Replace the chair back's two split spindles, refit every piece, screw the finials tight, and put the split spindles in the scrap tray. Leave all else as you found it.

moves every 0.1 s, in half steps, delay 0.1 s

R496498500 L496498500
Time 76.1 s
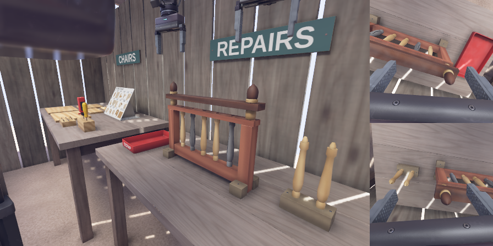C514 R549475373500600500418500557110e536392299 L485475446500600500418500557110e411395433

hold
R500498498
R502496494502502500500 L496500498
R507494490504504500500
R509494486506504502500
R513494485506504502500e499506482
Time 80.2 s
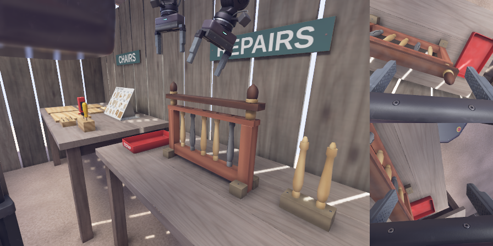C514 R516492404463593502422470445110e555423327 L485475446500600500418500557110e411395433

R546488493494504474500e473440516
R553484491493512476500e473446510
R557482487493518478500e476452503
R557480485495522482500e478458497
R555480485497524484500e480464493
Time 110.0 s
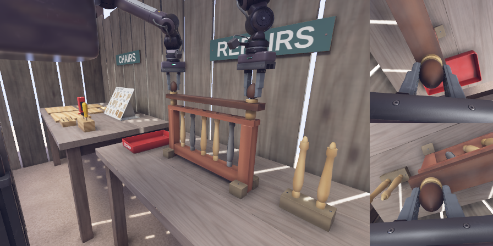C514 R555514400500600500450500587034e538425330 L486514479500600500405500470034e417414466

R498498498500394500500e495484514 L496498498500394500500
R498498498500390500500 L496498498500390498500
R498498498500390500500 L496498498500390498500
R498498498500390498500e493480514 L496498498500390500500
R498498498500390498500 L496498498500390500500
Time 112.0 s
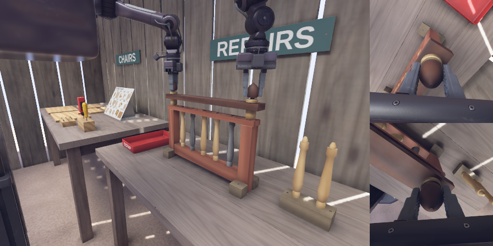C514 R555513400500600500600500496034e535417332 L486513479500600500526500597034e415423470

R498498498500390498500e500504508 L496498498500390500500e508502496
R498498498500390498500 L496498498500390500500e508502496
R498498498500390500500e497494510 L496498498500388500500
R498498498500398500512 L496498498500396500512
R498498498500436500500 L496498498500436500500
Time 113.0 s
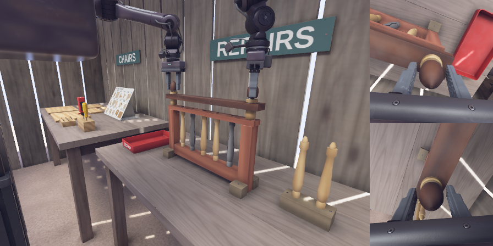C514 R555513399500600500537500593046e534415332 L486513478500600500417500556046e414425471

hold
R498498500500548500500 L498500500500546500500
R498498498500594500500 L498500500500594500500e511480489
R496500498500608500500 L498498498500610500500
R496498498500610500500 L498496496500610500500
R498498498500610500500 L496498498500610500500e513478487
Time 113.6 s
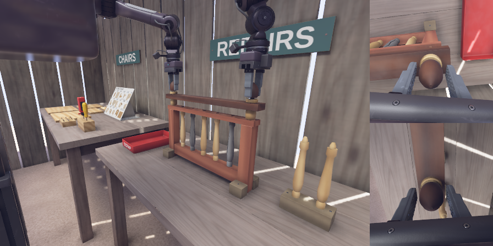C514 R555513400500600500581500559046e536419331 L486513479500600500460500592046e415421469

R498498500500610500500 L496500500500610500500
R496498500500610498500e504514506 L496498500500610500500
R496498500500610500500 L496498500500610500500e508496494
R496498500500610500500e502506508 L498498500500608500500e506508500
R496500498500610500500e499502510 L496500500500608500500e506508500
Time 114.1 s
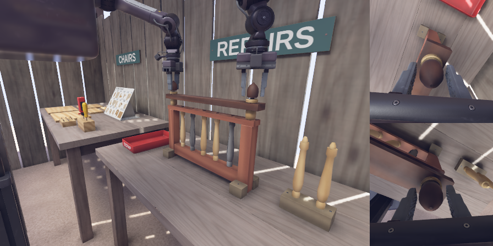C514 R555513400500600501591500459046e537423330 L486513479500600500560500580046e416416467

R498498500500608500500 L496500500500610500500
R498498500500610500500e499500510 L496498500500610500500e506504498
R498498500500610500500 L498498498500610500500e504512502
R496496500500610500500e499500510 L498500498500610500500
R496498498500610500500e499498510 L496500500500610500500e506504498
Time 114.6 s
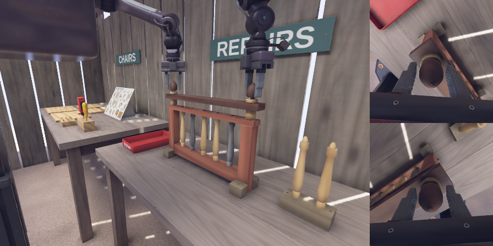C514 R555513400500600500511500401046e537424330 L486513479500600500599500489046e416417467

R498498498500610500500 L496498498500610498500
R496500498500610500500e499500510 L496500500500610500500e506506498
R496498500500610500500 L498496500500610500500e508512500
R498496500500610500500e499500512 L498500498500610500500
R498500498500610500500e499500510 L496500500500610500500e506500496
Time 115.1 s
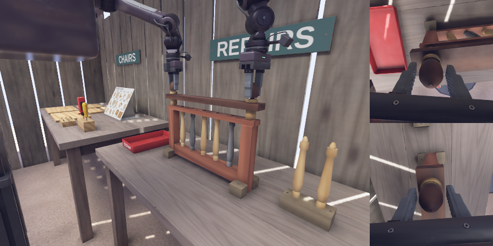C514 R555513400500600500419500441046e537424330 L486513478500600500540500408046e416417467

R496498500500610500500 L496498500500610500500e504508500
R496498500500610500500e499500510 L496498500500610500500e506508500
R498498500500610500500 L498498500500610500500e508506498
R498498500500610500500e497496510 L498498498500610500500e508504498
R496500498500610500500 L496500498500610500500
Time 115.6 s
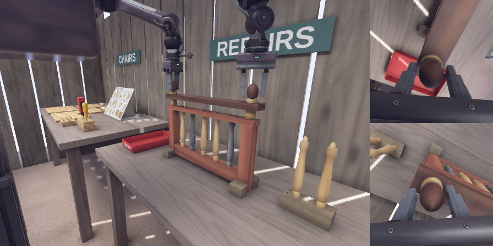C514 R555513400500600500408500540046e537424330 L486513479500600500441500419046e416417467

R496496498500602500500e502508506 L496498500500602500500
R498498496500564500500 L498498500500564500500e510496493
R498498498500522500500 L498498498500522500500
hold
R496498502500500500460 L496498500500500500460
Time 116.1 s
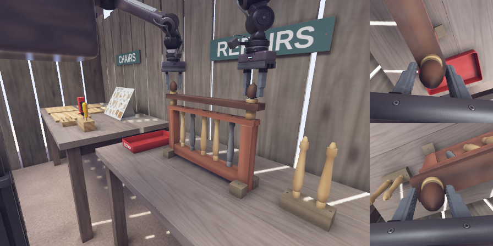C514 R556513399500600500457500590046e538425330 L486513479500600500403500477046e417415466

R496498500500500500460 L496498500500500500460
R496498498500500500460 L496498498500500500460
hold
R498498498500500500465 L498498498500498500463
hold
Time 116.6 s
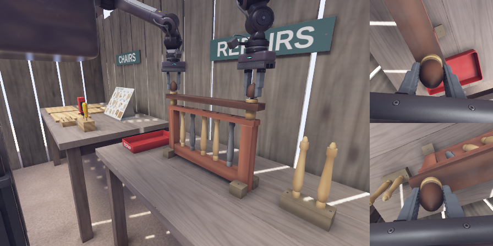C514 R555513400500600500457500590035e538425330 L486513479500600500403500477035e417414466

R498498498500492500500 L496498498500492500500
R498498498500452500500 L496498498500454500500
R498498498500412500500e495486512 L496498498500412500500
R498498498500394500500 L496498498500394498500
R498498498500390500500 L496498498500390498500
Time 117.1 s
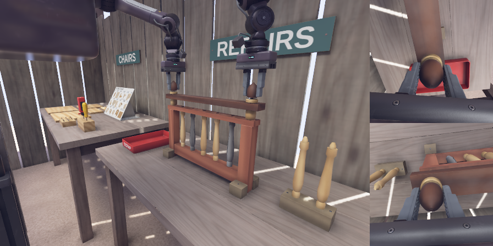C514 R555513400500600500429500570035e537423330 L486513479500600500416500445035e416417467

R498498498500390500500e493482512 L496500498500390500500
R498498498500390500500 L496498498500390500500
R498498498500390500500e491480514 L496498498500390498500e506510502
R498498498500390500500 L496498498500390500500e504502498
R498498498500390500500e497496510 L496498498500390500500e508502496
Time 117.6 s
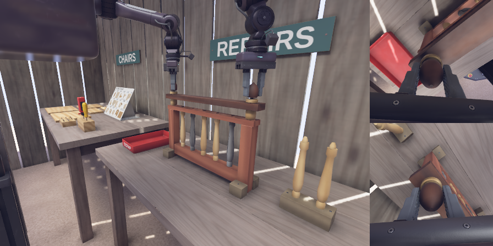C514 R555513400500600500404500473035e536418331 L486513479500600500506500400035e415423470

R498498498500390500500e502510504 L496498498500390500500e508500496
R498498498500390500500 L496498498500390500500e508500496
R498498498500390500500e502502508 L496498498500390500500e508504496
R498498498500390500500 L496498498500390500500e508506498
R498498498500390500500e502506506 L496498498500390500500e508502496
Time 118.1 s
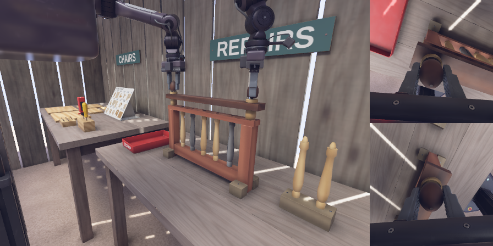C514 R555513400500600500475500403035e535417332 L486513479500600500589500455035e415422470

R498498498500388500500 L496498498500390500500e508502496
R498498498500388500500e502506506 L496498498500390500500e508502496
R498498498500390500500 L496500498500390500500e508506498
R498498498500390500500e499500510 L496498498500388500500e508504496
R498498498500390500500e500506506 L496498498500388500500e510500497
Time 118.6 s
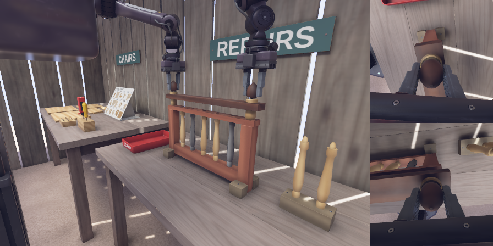C514 R555513400500600500571500430035e535417332 L486513479500600500584500554035e415422470

R498498498500390500500 L496498498500390500500e510504497
R498498498500390500500e500502508 L496498498500390500500e508504498
R498498498500390500500 L496498498500390500500e506504498
R498498498500390500500e502504506 L498498498500390500500e508500494
R496498498500390500500 L498500498500390500500
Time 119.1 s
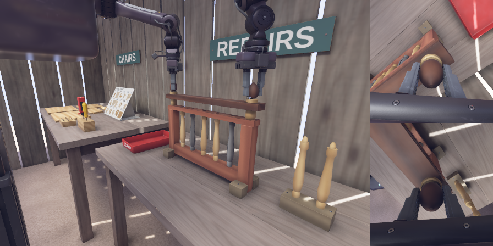C514 R555513400500600500596500527035e535417332 L486513479500600500494500600035e415422470

R498498498500390500500e500504508 L498498498500390500500e508504498
R498498498500396500500 L496498500500398500500
R498496498500436500500 L496496500500436500500e506504498
R498494498500478500500 L496494498
R496494498
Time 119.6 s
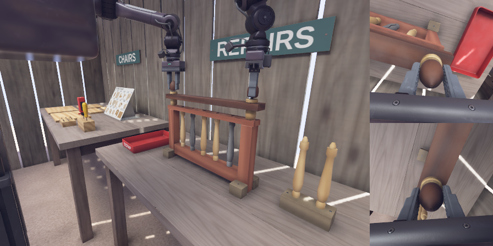C514 R555513400500600500539500592035e535416332 L486513479500600500418500558035e415423470

hold
hold
hold
R498486498 L498486500
R498470498500504498500 L496472500
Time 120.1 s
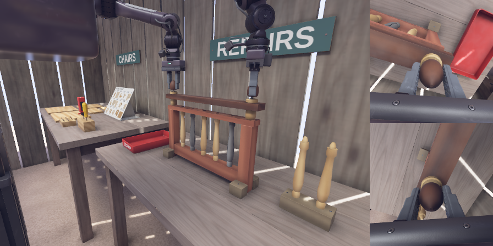C514 R555512400500600500538500593035e535416332 L486512479500600500418500557035e415423470

R494452496500522498500 L494452496500510498500e501464488
R490440493500546500500 L490440491500524498500e497448482
R481448481500572500500 L481448483500538500500e489460487
R470466468500594500500 L468468470500548502500
R453484451500604500500e501500450 L449484455500552500500
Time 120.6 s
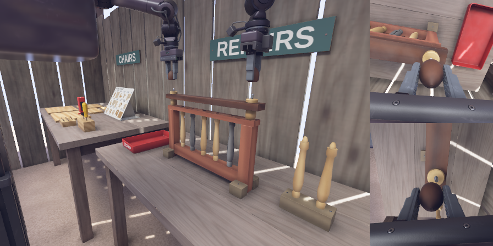C514 R553500397501600500573499568035e534413327 L484500476500600500432500573035e411413468

R440498436500604500500e498502438 L435498442500552500500
R438514434500604502500e502520438 L433514440500552500500
R447530443500606502500e505532450 L443530449500552500500
R466552458500606500500e508538470 L460552464500552502500
R482574471500606500500e509540486 L477574477500552502500
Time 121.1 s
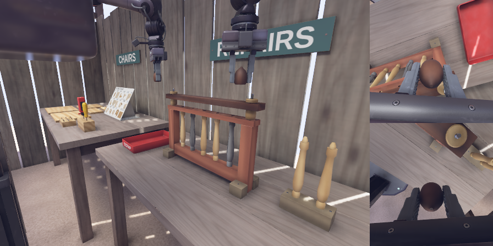C514 R539503381500600501597500476035e534417310 L468504462501600501476499597035e398410471

R495590484500606502500e512540501 L491590487498552500500e517544513
R501598490500606502500e514548507 L496598494498552500500
R501600490500606500500 L496602496500552500500
R501600490500606498500 L496602496502552498500
R501600490500604498500 L496600494500552498500e530564508
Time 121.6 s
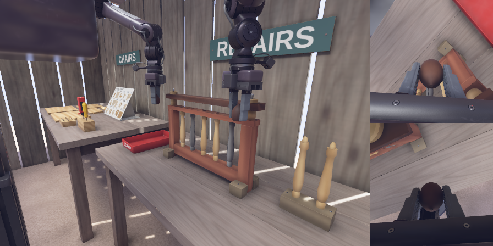C514 R538530377499600500531500405035e537430309 L467530459499600500526500597035e403421473

R500600492500604500500 L496600496500554498500e526576507
R500600492500604500500 L498602498500554498500e524576503
R500600492500602498500 L498602498500550500500e520584501
R500600492500584498500e505532514 L498600496500540500500e512596497
R503598490502560500500e499558526 L496600496500530498500e515592491
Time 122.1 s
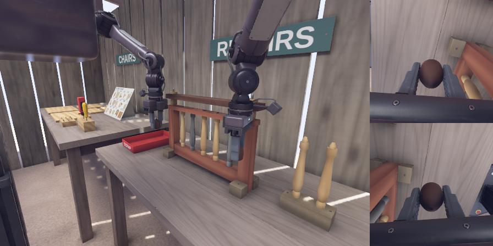C514 R539559375500600500439500421035e539444314 L467559458499600500568501573035e410441475

R502598492500530500500e496564528 L496600496502516498500e517578483
R500602492500510500500e494560538 L498600496e515580479
R500598496e491556544 L498598498e518578473
R498592496e488558541 L498592500500500500500
R498572500e488546535 L498572500
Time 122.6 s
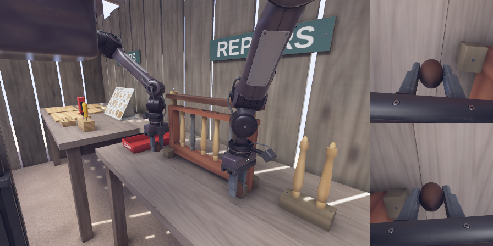C514 R540587373499600500424499435035e538459323 L467587458500600500575500566035e414463470

R498550500e489538525 L498552498
R498530500e489530511 L498532500500500498500
R498518498500500498519e492522506 L496518500500500498519
R498508498e494516502 L496508500
R498502502e496508504 L498502500e500512494
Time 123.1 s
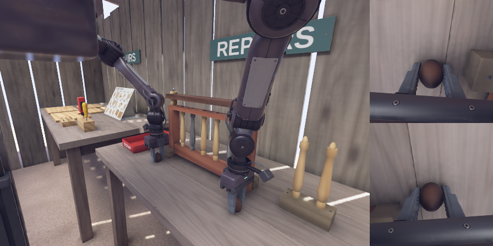C514 R540598373500600500425500434035e535468327 L467598457500600500576500566035e417472465

R498500500 Le498510496
L496500500
hold
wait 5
R500498500 L500498500
hold
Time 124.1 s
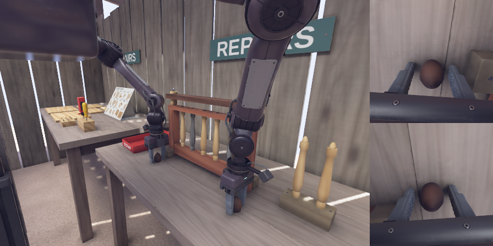C514 R540599373500600500425500434054e535469327 L467599457500600500576500566054e416474465

hold
hold
R498486500 L498486500
R498470500 L498470500
R498446500 L498446500
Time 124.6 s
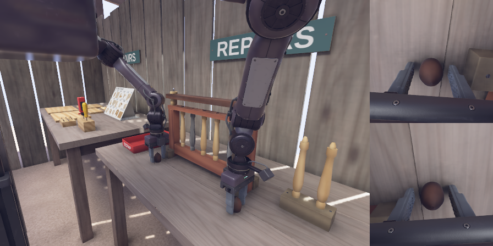C514 R541596373500600500425500434054e535468326 L467595458500600500576499566054e415472466

R496424500500500500503 L496426500500500500503
R496408502 L498410500
R496400502e512448471 L496402500e483442525
R496396506e507448474 L498398502e483440523
R494398508e505454476 L498398504e483444517
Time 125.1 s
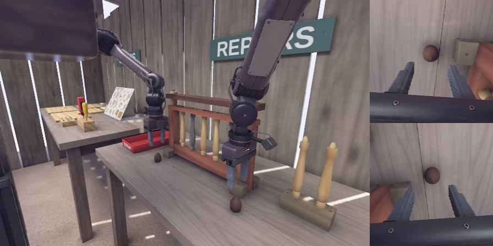C514 R540574374500600501425501434056e538457317 L467574458501600501576499565057e410460472

R494400508e503458480 L498398504e479444515
R494398508 L498398504
R494398508 L496398502
R494398508 L498398502
R494398508e502484498 L498400504e488446503
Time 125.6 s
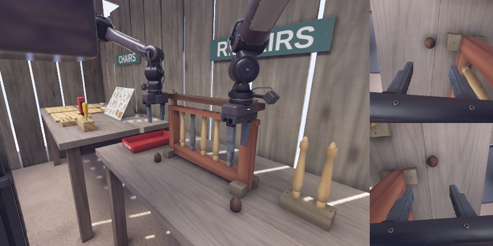C514 R539546376500600501425501434057e538445310 L467546459501600501575499566057e403445477

R494398508e498462496 L498398504e492430498
R494400506e498440502 L498398502e494420492
R496398508e496432506 L498400502e493422488
R497402512e493430514 L502402506e497420482
R501410516e491428522 L507410512e501422476
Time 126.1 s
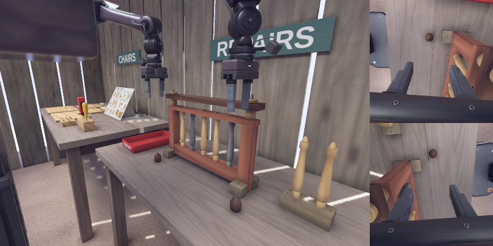C514 R538518378500600501425501434057e537433307 L467518460501600501575499566057e399426476

R514426529e490432533 L519428523e513440477
R530446542e493448548 L534448536e527466480
R547470555e500468564 L551470551e545488483
R558486563 L563486560e559500483
R555500561 L559500553e561508483
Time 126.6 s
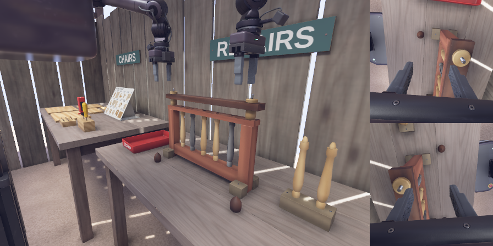C514 R546503389500600500425500434057e535417316 L477503470500600500576500566057e403412470

R543512549 L546512543e555514485
R524528529 L526528528
R511542515 L511542515
R502548504 L502550504
R500544502 L500546500
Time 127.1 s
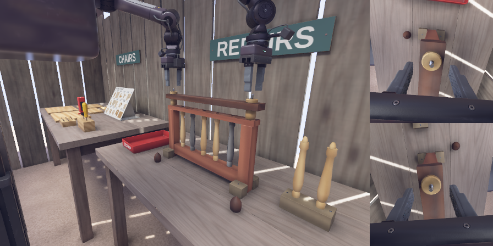C514 R556510399500600500425500434057e536419330 L486510479500600500576500566057e415416468

R498534500 L498534500
R498520500500500500460 L498522500500500500460
R496510498500500500460 L496510498500500500460
R496502498500500500460 L496502498500500500460
hold
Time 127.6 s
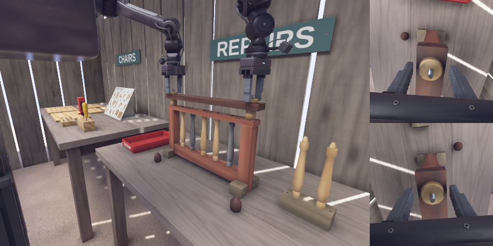C514 R556517400500600500425500434057e537423331 L487517479500600500576500565057e416421469

L496500500500500500460
R498498500500500500460 L496500500500500500462
R498500500500500500490
R498500500500500498490
R498500500500500498490
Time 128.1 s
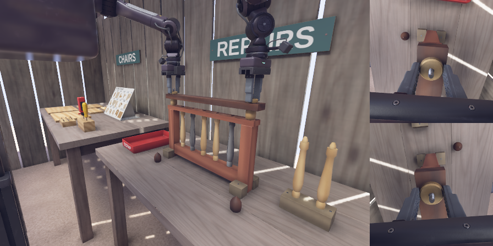C514 R556517399500600500425500434037e537423331 L486517479500600500576500565037e417421469

hold
hold
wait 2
R498486500 L498486500
R498468500 L498468500
R496442500 L498442498
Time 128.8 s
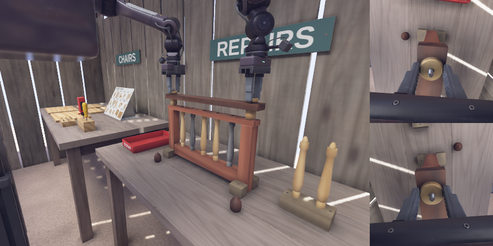C514 R556516399500600500425500434037e537422331 L486516479499600500576500565037e416421469

R496424498 L496424498
R488426493e488468493 L489428489
R477444483e487464487 L479446479
R460468468e492478469 L466468460e472472498
R443486455e499496454 L453488441e464474502
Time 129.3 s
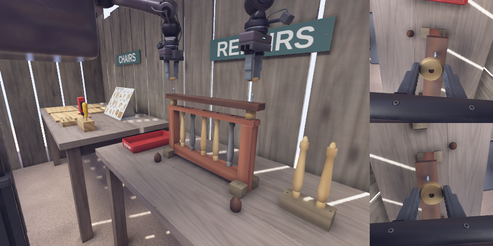C514 R551499396501600500425500434037e534413325 L483499474500600500576500565037e410411467

R431502444e501508446 L444504429e459490510
R429516442e501514448 L444516427e465504514
R441538455500500502500e504522464 L458538437e483518513
R460558472e507526484 L475560454e503528512
R477582487 L490584471e519548515
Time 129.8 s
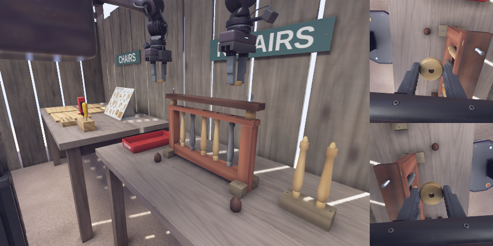C514 R536505383500600500425501434037e534417312 L471505458500600501576500565037e402411470

R488598497 L501600482
R492606500 L505606486
R494604500 L505604484500500498500
R492604498e515564525 L505604484
R492604500e513574525 L505604484
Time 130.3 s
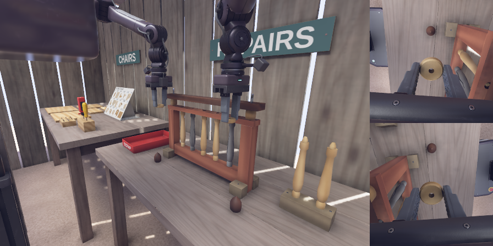C514 R534533383500600500425499434037e538427317 L472533453499600500576501565037e409425473

R494604500e509574525 L505604486e543560490
R494604502e504568526 L507604486e543558486
R494604500 L507604486
R494604500 L505604486e519598487
R494604502 L505604488e513600483
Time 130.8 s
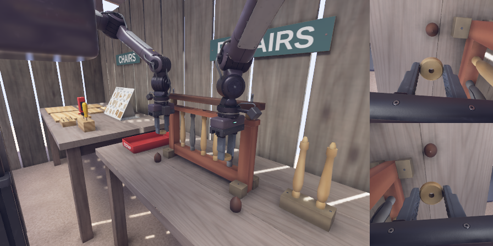C514 R533562383500600500425499434037e540446323 L475562449500600500576500565037e420442470

R492602502e488570531 L503604490e515592475
R494600500 L502602492e512586469
R496598498 L500598494e516578463
R498578500 L500578498
R498556500 L498556500
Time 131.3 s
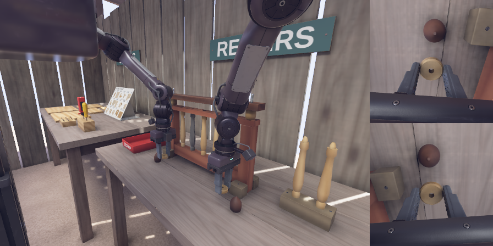C514 R532591383500600500425499434037e536463333 L476591447500600500576500565037e424467463

R498534500 L498536500e501536480
R498518500500500498519 L496522500500500500519e497528486
R498508500 L496510500e498516492
R498502500500500500500 L498502500
R498500500
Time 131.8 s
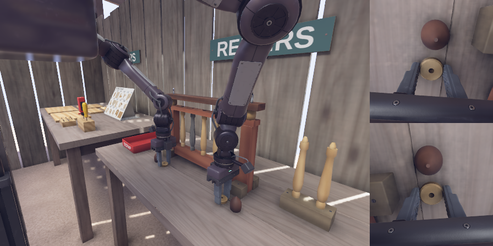C514 R532598383500600500425500434037e534470336 L476598447500600500576500565045e424476459

hold
hold
hold
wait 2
R498486500 L498486500
R498470500 L498470500
